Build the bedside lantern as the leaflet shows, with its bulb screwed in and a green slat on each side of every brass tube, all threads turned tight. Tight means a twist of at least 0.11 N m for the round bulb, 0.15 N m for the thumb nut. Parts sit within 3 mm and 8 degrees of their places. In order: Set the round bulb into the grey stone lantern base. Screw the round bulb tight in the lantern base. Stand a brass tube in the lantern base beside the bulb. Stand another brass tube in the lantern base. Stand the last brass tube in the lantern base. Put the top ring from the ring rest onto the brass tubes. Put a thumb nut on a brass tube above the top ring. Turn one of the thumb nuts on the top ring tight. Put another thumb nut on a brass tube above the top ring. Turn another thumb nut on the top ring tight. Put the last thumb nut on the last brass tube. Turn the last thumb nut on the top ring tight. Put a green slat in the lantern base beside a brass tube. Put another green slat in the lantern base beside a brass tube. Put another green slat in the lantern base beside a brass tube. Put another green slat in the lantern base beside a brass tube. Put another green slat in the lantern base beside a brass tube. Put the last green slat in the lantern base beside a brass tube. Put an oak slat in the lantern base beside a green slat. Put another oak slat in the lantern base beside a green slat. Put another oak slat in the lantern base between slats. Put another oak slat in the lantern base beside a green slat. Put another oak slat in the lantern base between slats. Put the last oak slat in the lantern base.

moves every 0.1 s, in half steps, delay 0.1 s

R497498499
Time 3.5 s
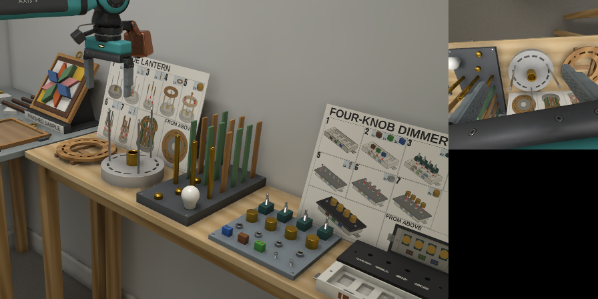C521 R432587558500600500412500548110

E507507
E521521
E533533
E530530
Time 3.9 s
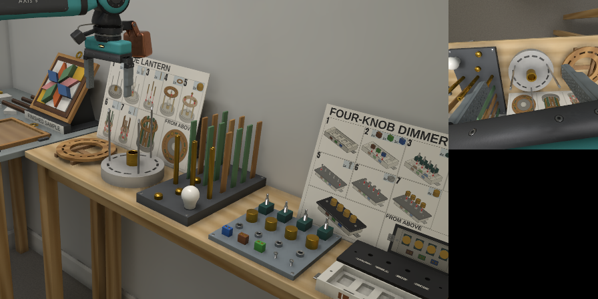C521 R432587558500600500412500548110

hold
hold
hold
hold
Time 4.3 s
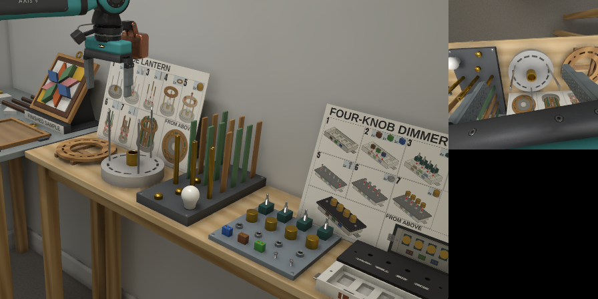C521 R432587558500600500412500548110

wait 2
R517498489500486500496
R533500477500472500500
R550502470500460500500
R553502467500456500496
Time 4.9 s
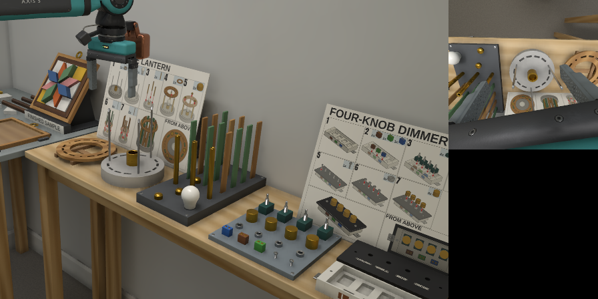C521 R437587555500600500406500535106

R554504467500454500500
R553504468500456500496
R552506466500456498500
R552508468500456498496
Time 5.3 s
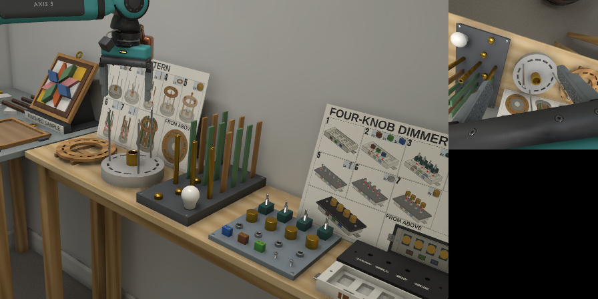C521 R447588550499600500400499508098

R554512468500456500500
R552512469500456500496
R552512469500456500500
R550514468500456498496
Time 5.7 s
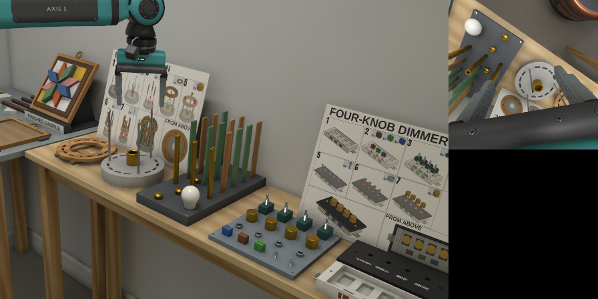C521 R456591544499600500402500481090

R549516467500456500500
R550518468500456500496
R548520470498456499500
R549524471499456497496
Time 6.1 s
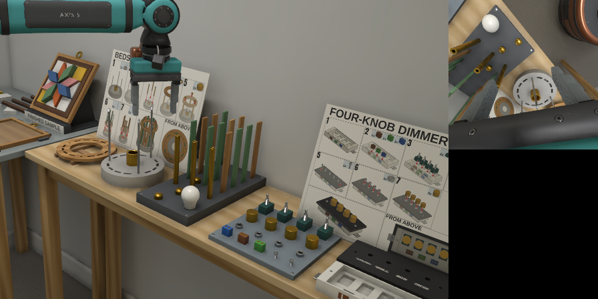C521 R466594539499600500411499455082

R547524470499456497500
R545528471500456500496
R545532473500456500500
R544534474500454500496
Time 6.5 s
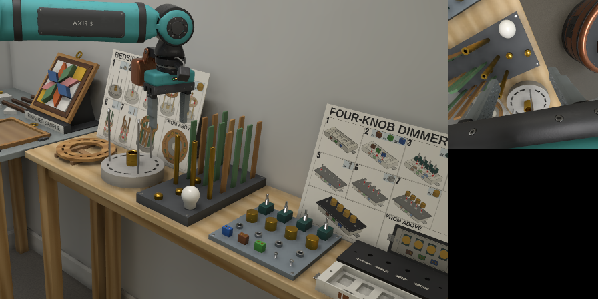C521 R474600534499600500427500432074

R540536474500454500500
R538540476500456500496
R534544478499456498500
R529546479499456498496
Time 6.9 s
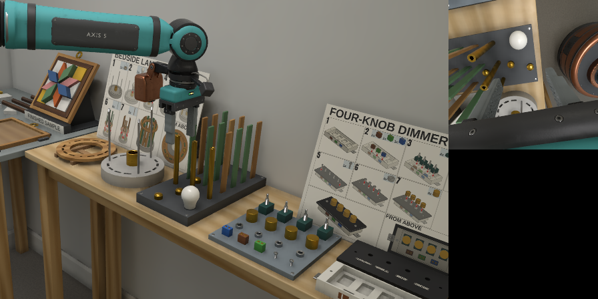C521 R482607530499600500448500414066

R526550482499456498500
R524554485500456500500
R519556488500456500500
R514556491500456500500
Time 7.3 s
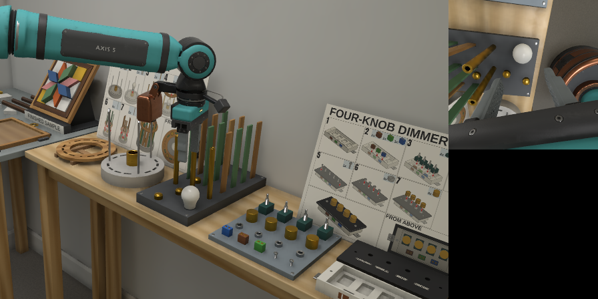C521 R487617527499600500474500404062

R508558492500456500500
R505558495500458500500
R501554496500472498500
R498544498500486498500
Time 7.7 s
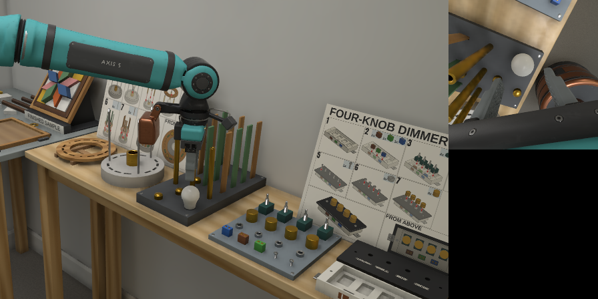C521 R488628526499600500498500400062

R496526500
R498510500
hold
hold
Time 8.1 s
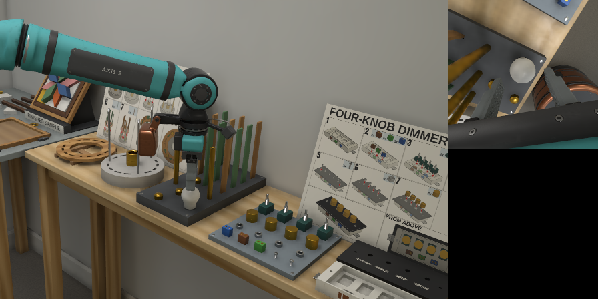C521 R488632526500600500500500400062

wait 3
R496494498
R494494498
hold
hold
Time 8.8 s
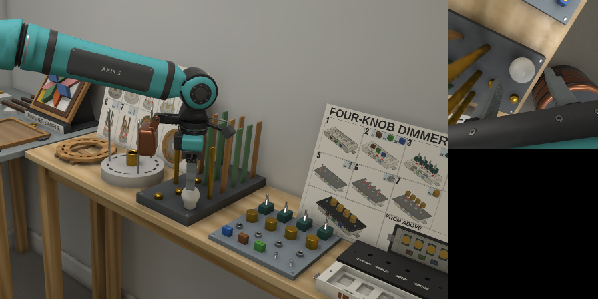C521 R488631526500600500500500400062

hold
R498514500
R498532502
R500548502
R500548502
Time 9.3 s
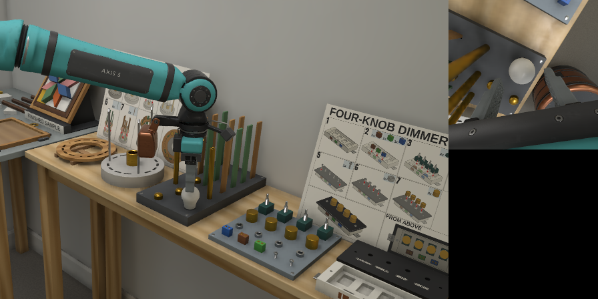C521 R488635526500600500500500400062

R498534500
R496520500
hold
hold
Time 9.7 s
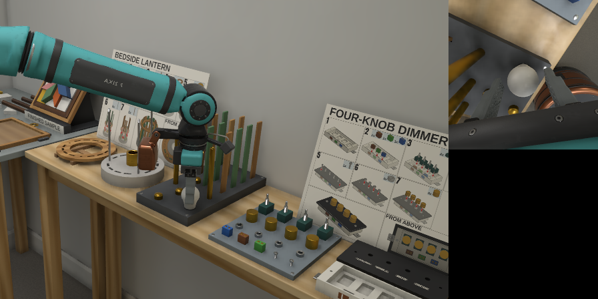C521 R488641526500600500500500400062

hold
R498498498500500500496
hold
R498496500500500500496
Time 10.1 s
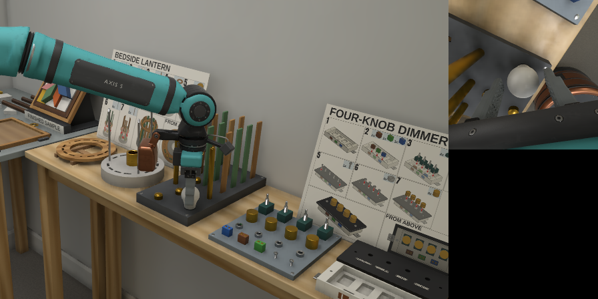C521 R488641526500600500500500400058

R498496500500500500496
hold
R498498498500500500496
hold
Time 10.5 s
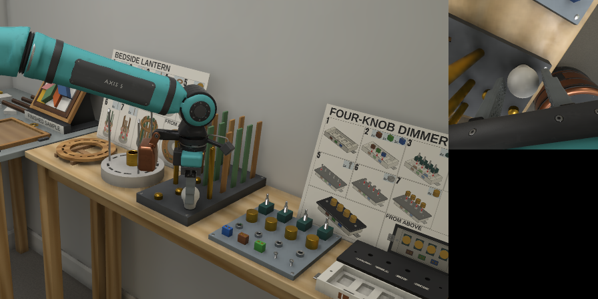C521 R488641526500600500500500400050

R498496500500500500496
R498496500
R498496500500500500496
hold
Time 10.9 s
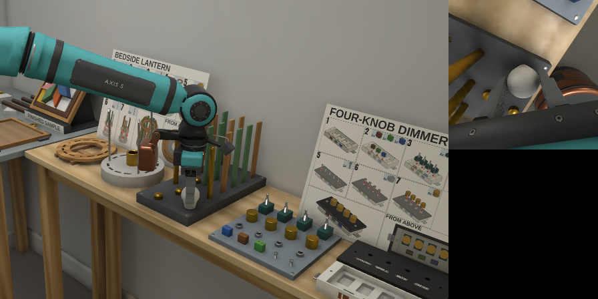C521 R488641526500600500500500400044

R498498500500500500496
hold
R498498500500500500496
R498484498
R498458498
R496422500
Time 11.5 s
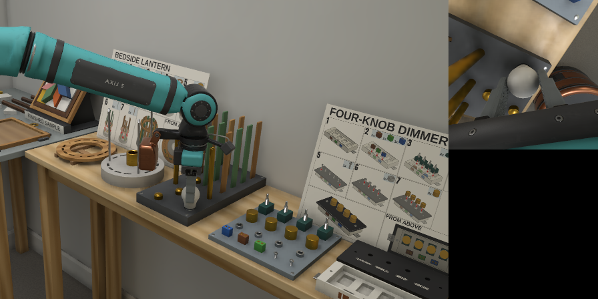C521 R488639526499600500500500400044

R494392502
R490374508500498498500
R486366514500496500500
R478368524500496500500
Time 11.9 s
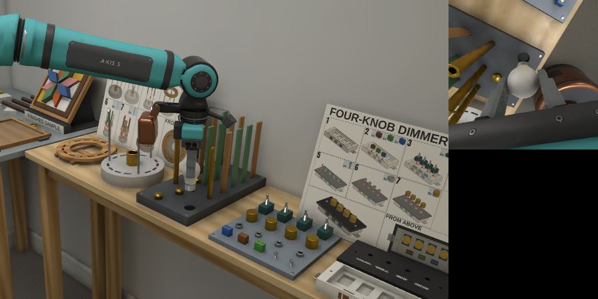C521 R487619528500600500501500400044

R470372534500496500500
R461378545500496500500
R453384557500496500500
R444396569500496500500
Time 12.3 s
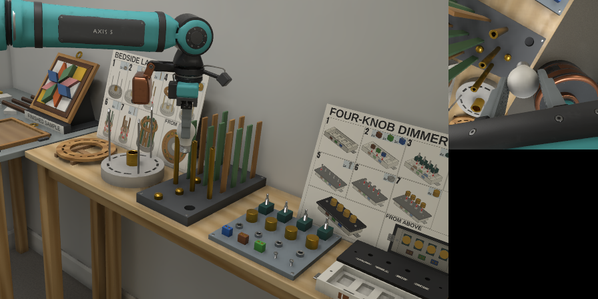C521 R481597535500600499503499400044

R436410578502496500500
R427428587502496500500
R420446595502496500500
R417470600
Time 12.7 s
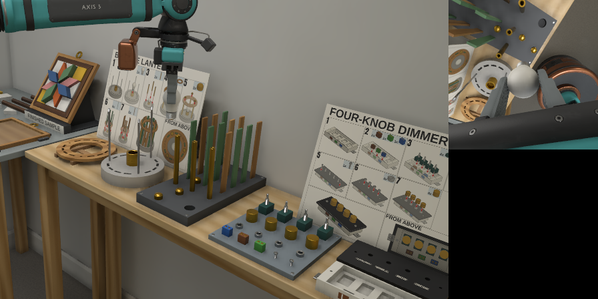C521 R468583552500600500506500400044

R414492604500496500500
R416516601
R418538597502496500500
R426562589502496502500
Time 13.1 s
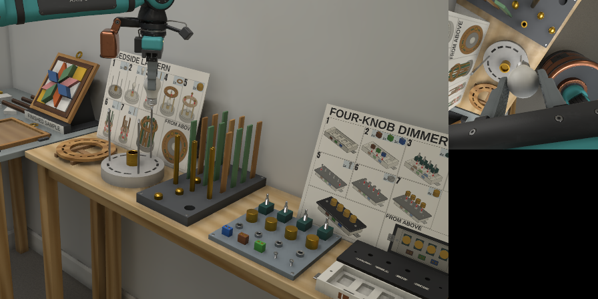C521 R455585568500600499507499400044

R434584578502496502500
R447602564502496502500
R458616549502496500500
R469618533502496500500
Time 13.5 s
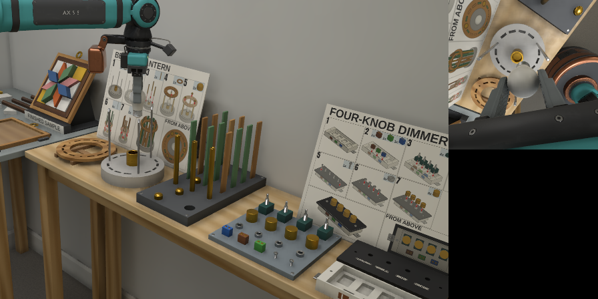C521 R446602580500600500510500400044

R480612518500496500500
R489592509
R496568502
R498542500
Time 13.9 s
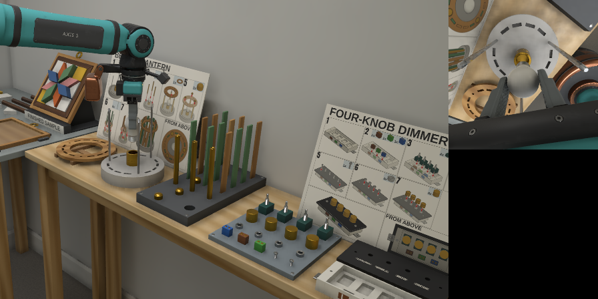C521 R443620583500600499511500401044

hold
hold
hold
hold
R498504500
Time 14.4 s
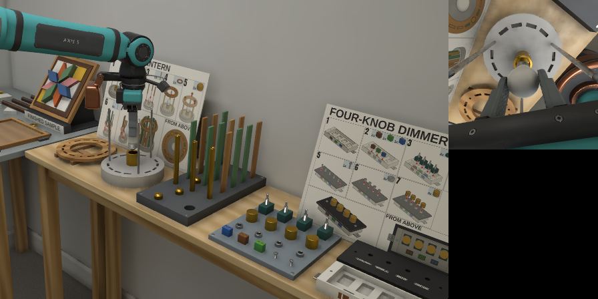C521 R443622583500600500511500401044

R498512500
R498518500
R498518500
R498518500
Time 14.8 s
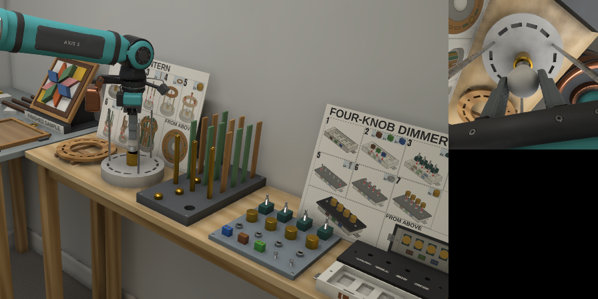C521 R443625583500600500511500401044

R498518500502508500500
R498512500500542500500
R498506498500582500500
R498504500500612500500
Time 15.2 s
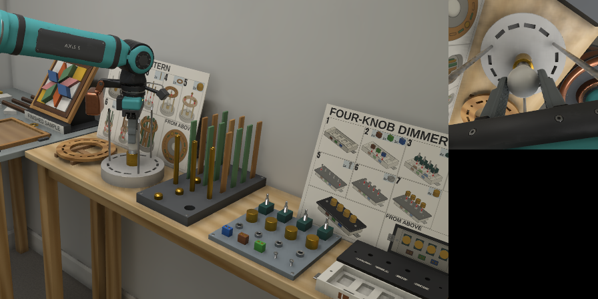C521 R443627583500600500489500401044

R498504498500624500500
R498504499500626500500
R497504499500626500500
R497504500500626500500
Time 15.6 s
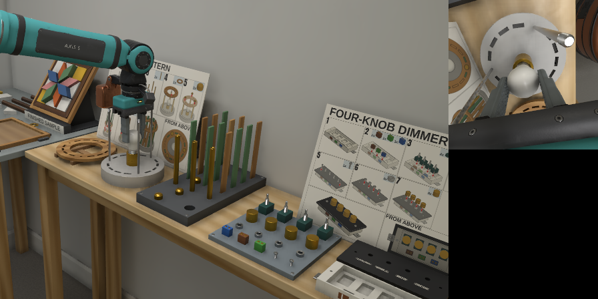C521 R443628583500600500424500435044

R498504499500626500500
R498504499500626500500
R498504499500626500500
R498504500500626500500
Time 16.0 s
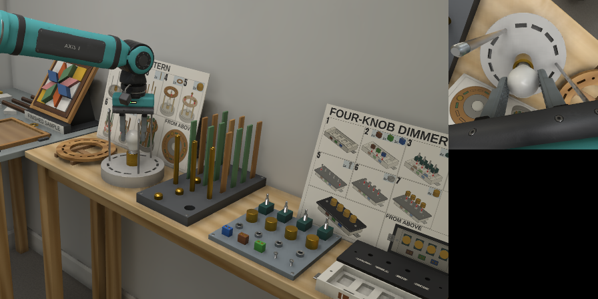C521 R443628583500600500400500506044

R498504498500624500500
R498504499500624500500
R497504499500626500500
R497504500500626500500
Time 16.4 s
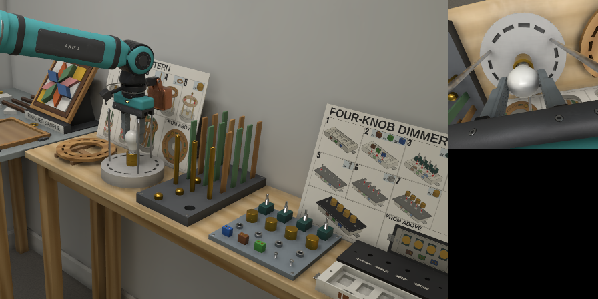C521 R443628583500600500432500574044

R499504499500626500500
R498504499500626500500
R498504499500626500500
R498504500498626500500
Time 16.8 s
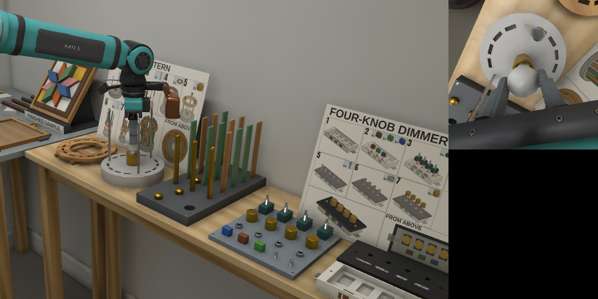C521 R443628583500600501503499600044

R498504498498626500500
R498504498500626500500
R497504499500626500500
R497504499498626501500
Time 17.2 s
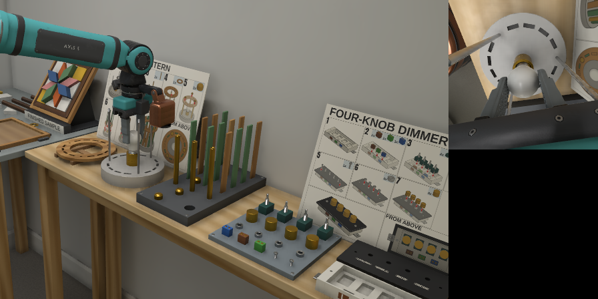C521 R443628583500600500571499570044

R499504499499626501500
R498504499499626502500
R498504499500626500500
R498504500500626500500
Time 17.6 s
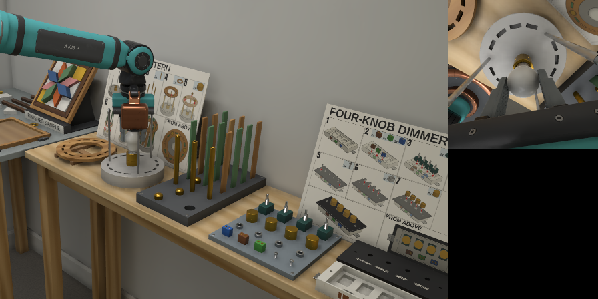C521 R443628583500600500600500501044

R498504498500618502500
R498504498500582502500
R497504499501542502500
hold
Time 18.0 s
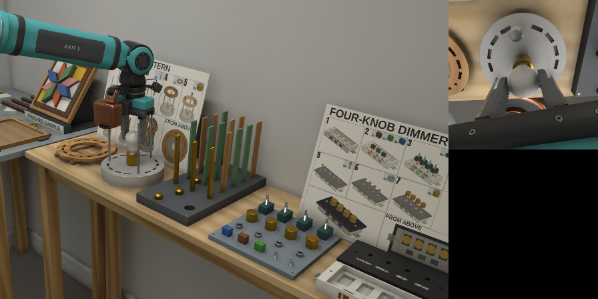C521 R443628583500600500586500449044

hold
hold
R497504499500500500510
hold
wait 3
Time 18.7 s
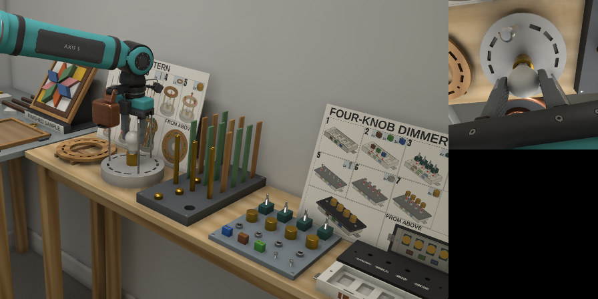C521 R443628583500600500585500448044

hold
R496496498500492500500
R497496499500456500500
R497496499500412500500
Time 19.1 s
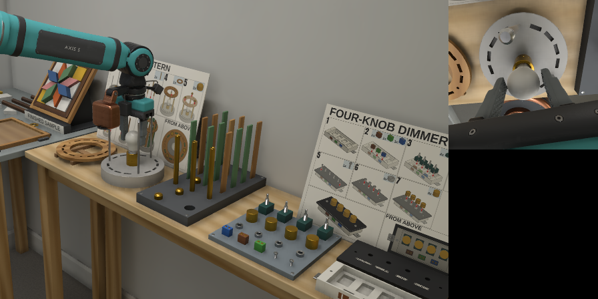C521 R443629583500600500587500450054

R499496498500382500500
R499496498500370500500
R498496498500368500500
R498498500500368500500
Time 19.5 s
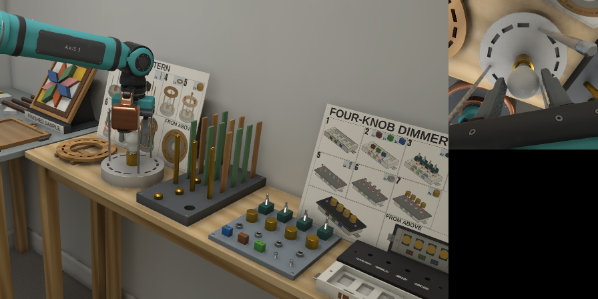C521 R443629583500600500598500518054

R496498499501368498500
R498496499501368498500
R498496499501366498500
R499496498500368500500
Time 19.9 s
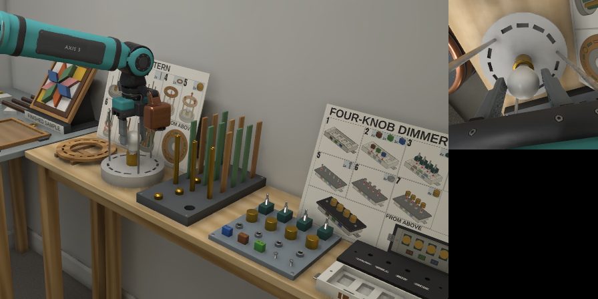C521 R443629583500600500554500584054

R497498499500368500500
R498496499500368500500
R498496498502368500500
R498496500502368500500
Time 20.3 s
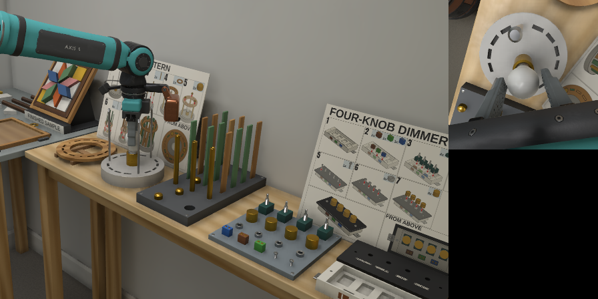C521 R443629583500600499476501597054

R498496499500368500500
R498496499500368500500
R499498499500368500500
R496498498500368500500
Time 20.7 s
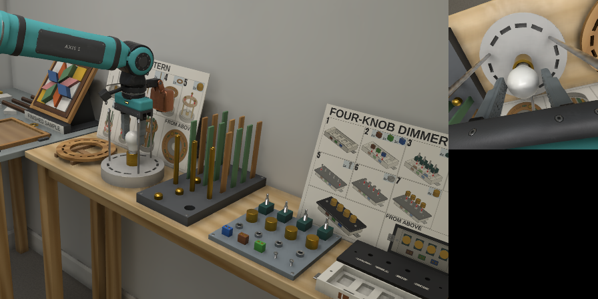C521 R443628583500600500413500549054

R497498499500368500500
R498496498500368500500
R498496498500368500500
R498496500500368500500
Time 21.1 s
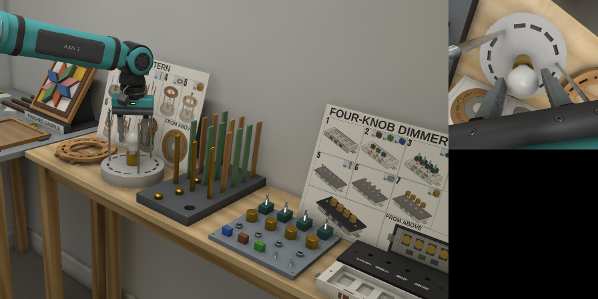C521 R443628583500600500404500470054

R498496499499366502500
R498496499499366502500
R499498499500368500500
R497498499500368500500
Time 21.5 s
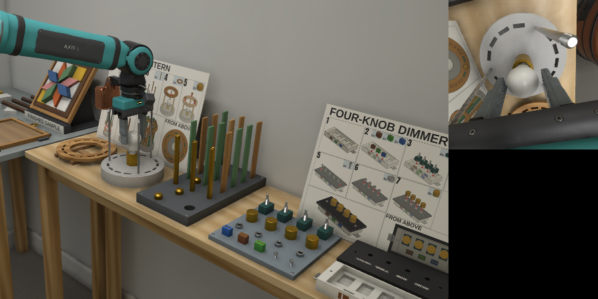C521 R443628583500600500466500406054

R497496499500368500500
R498496500500376500500
R498496500500414500500
R498498500500456500500
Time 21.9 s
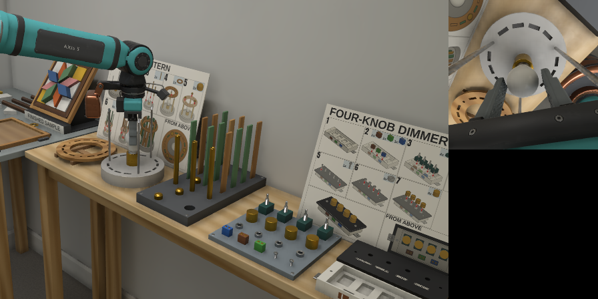C521 R443628583500600501533501405054

hold
R498498499498498499496
hold
R498496499500500500496
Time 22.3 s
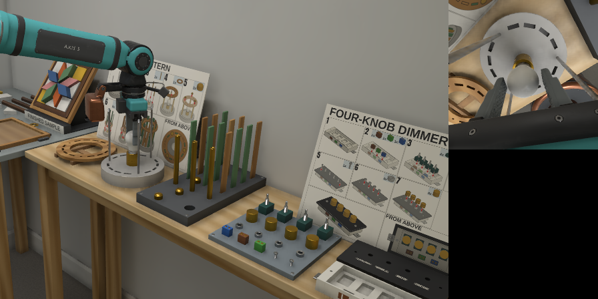C521 R443628583500600500543500410050

hold
R498498499500500500496
hold
R498498499500500500496
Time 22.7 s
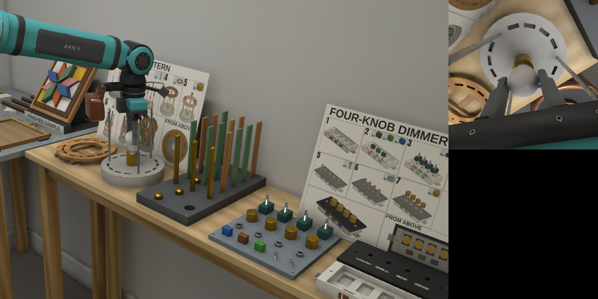C521 R443628583500600500543500410044

hold
R498498499500508500496
R498498499500546500500
R498498499500590500500
R498498499500620500500
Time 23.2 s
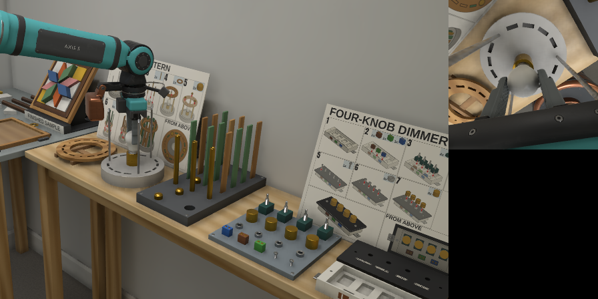C521 R443628583500600500529500404044

R498498498500630500500
R498498498500632500500
R498498498500632500500
R497498499500632500500
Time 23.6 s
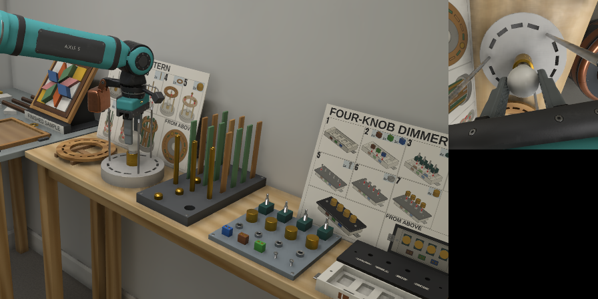C521 R443628583500600500452500412044

R498498497500632500500
R497498497500632500500
R497498498500632500500
R496498499500632500500
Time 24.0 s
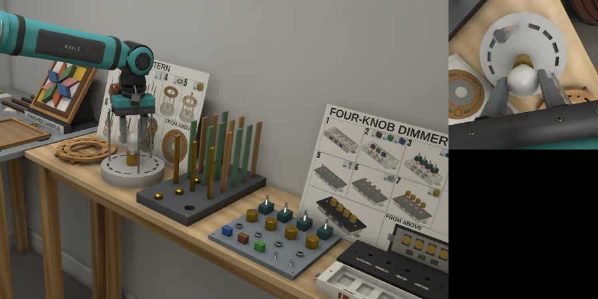C521 R443628583500600500403500474044

R498498498500632500500
R498498498500632500500
R498498499500632500500
R496498497500632500500
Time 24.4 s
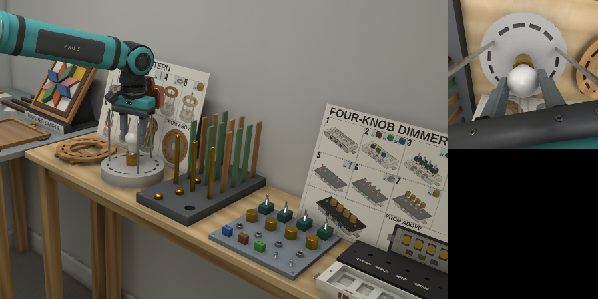C521 R443628583500600500415500553044

R496498498500632500500
R497498497500632500500
R497498498500632500500
R496498499500632500500
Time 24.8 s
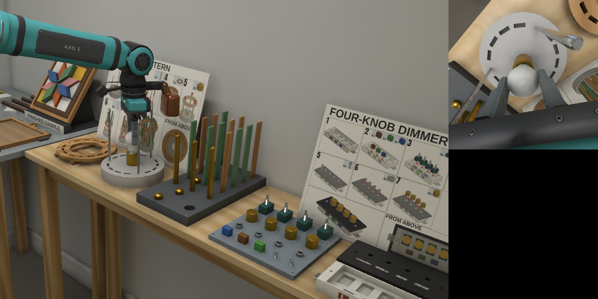C521 R443629583500600500480500598044

R496498498500632500500
R498498498500632500500
R497498499500634500500
R497498499500634500500
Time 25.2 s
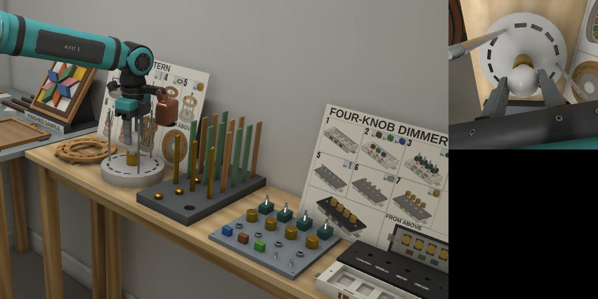C521 R443629583500600500557500582044

R497498500500632500500
R497498498500632500500
R496498498500632500500
R498498500500632500500
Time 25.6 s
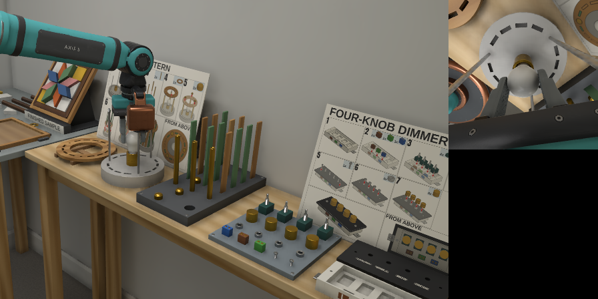C521 R443629583500600500599500514044

R498498498500624500500
R498498498500588500500
hold
hold
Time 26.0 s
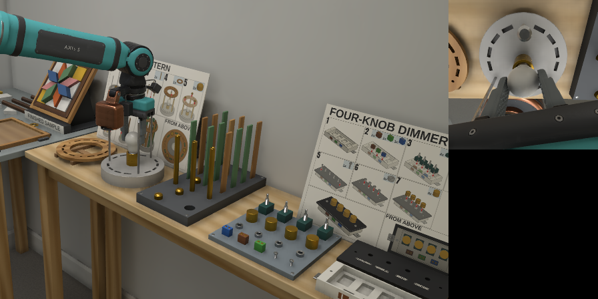C521 R443629583500600500586500450044

hold
hold
R497498499500500500510
hold
